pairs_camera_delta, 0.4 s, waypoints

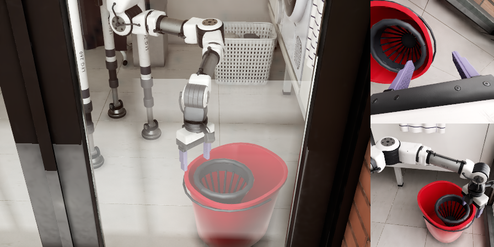R 31 113 1342, 1 85 53, -77 34 -54, 80. Camera 1223, -1 -84 -54

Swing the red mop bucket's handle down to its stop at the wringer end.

done
